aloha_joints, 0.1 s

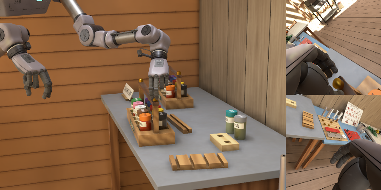R joints -12 12 135 8 -85 9, 385 -300 269, 0 0 -100, 100 0 0, 63, tips 14 8 124, 24 85 125, 5 85 126, -11 40 66, -27 38 59. L joints 39 -10 60 24 -80 -61, 624 79 203, 0 0 -100, -41 91 0, 36, tips 15 -21 124, 23 -73 125, 5 -73 125, -11 -40 66, -27 -37 59. Torso joints 654. Base. Camera 1379 -1289 588, -49 84 -24, 86 50 -3
[0.679, -0.181, 1.043, 0.417, -1.400, -1.063, 0.38, 0.015, -0.021, 0.124, 0.023, -0.073, 0.125, 0.005, -0.073, 0.125, -0.011, -0.040, 0.066, -0.027, -0.037, 0.059, -0.215, 0.211, 2.358, 0.140, -1.486, 0.153, 0.65, 0.014, 0.008, 0.124, 0.024, 0.085, 0.125, 0.005, 0.085, 0.126, -0.011, 0.040, 0.066, -0.027, 0.038, 0.059, 0.654, 0.000, 0.000, 0.000]

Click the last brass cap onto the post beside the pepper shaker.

[0.677, -0.182, 1.075, 0.415, -1.429, -1.051, 0.38, 0.015, -0.021, 0.124, 0.023, -0.073, 0.125, 0.005, -0.073, 0.125, -0.011, -0.040, 0.066, -0.027, -0.038, 0.059, -0.216, 0.211, 2.358, 0.140, -1.486, 0.153, 0.66, 0.015, 0.008, 0.124, 0.024, 0.085, 0.125, 0.005, 0.085, 0.126, -0.012, 0.040, 0.066, -0.027, 0.038, 0.059, 0.654, 0.000, 0.000, 0.000]
